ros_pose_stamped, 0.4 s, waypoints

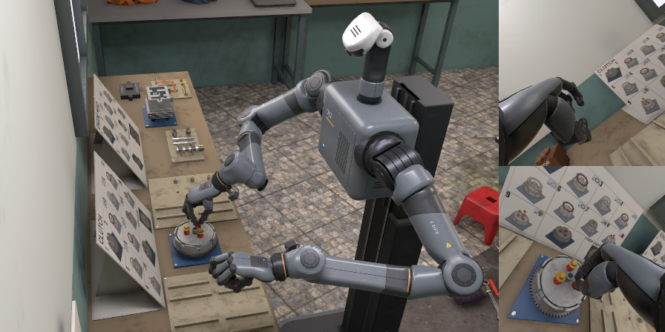R 515 -61 92, 6 0 -100, 95 -29 5, 3, tips 16 38 123, 24 54 125, 6 60 125, -14 43 56. L 529 307 198, 64 -12 -75, -74 14 -66, 13, tips 17 -26 108, 26 -67 110, 6 -44 75, -13 -40 67. Base. Camera 731 1221 1154, -23 -80 -55, -97 25 4
right_pose: {position: {x: 0.5148, y: -0.0614, z: 0.0925}, orientation: {x: 0.804, y: 0.594, z: 0.021, w: 0.018}}
right_gripper: {position: 0.0025}
right_thumb: {thumb_x: 0.0164, thumb_y: 0.0380, thumb_z: 0.1231}
right_index: {index_x: 0.0241, index_y: 0.0537, index_z: 0.1250}
right_middle: {middle_x: 0.0056, middle_y: 0.0604, middle_z: 0.1247}
right_ring: {ring_x: -0.0136, ring_y: 0.0431, ring_z: 0.0564}
left_pose: {position: {x: 0.5287, y: 0.3071, z: 0.1979}, orientation: {x: -0.599, y: 0.720, z: -0.271, w: 0.222}}
left_gripper: {position: 0.0132}
left_thumb: {thumb_x: 0.0172, thumb_y: -0.0257, thumb_z: 0.1080}
left_index: {index_x: 0.0258, index_y: -0.0670, index_z: 0.1095}
left_middle: {middle_x: 0.0056, middle_y: -0.0438, middle_z: 0.0750}
left_ring: {ring_x: -0.0131, ring_y: -0.0401, ring_z: 0.0667}
base: {forward: 0.0000, left: 0.0000, turn_left: 0.000}

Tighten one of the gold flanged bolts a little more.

right_pose: {position: {x: 0.5145, y: -0.0632, z: 0.0914}, orientation: {x: 0.802, y: 0.597, z: 0.018, w: 0.015}}
right_gripper: {position: 0.0079}
right_thumb: {thumb_x: 0.0163, thumb_y: 0.0347, thumb_z: 0.1233}
right_index: {index_x: 0.0242, index_y: 0.0566, index_z: 0.1250}
right_middle: {middle_x: 0.0056, middle_y: 0.0638, middle_z: 0.1248}
right_ring: {ring_x: -0.0136, ring_y: 0.0431, ring_z: 0.0563}
left_pose: {position: {x: 0.5287, y: 0.3065, z: 0.1981}, orientation: {x: -0.599, y: 0.721, z: -0.270, w: 0.223}}
left_thumb: {thumb_x: 0.0172, thumb_y: -0.0258, thumb_z: 0.1080}
left_index: {index_x: 0.0260, index_y: -0.0671, index_z: 0.1095}
left_middle: {middle_x: 0.0056, middle_y: -0.0438, middle_z: 0.0751}
left_ring: {ring_x: -0.0133, ring_y: -0.0401, ring_z: 0.0659}
base: {forward: 0.0001, left: 0.0000, turn_left: 0.000}
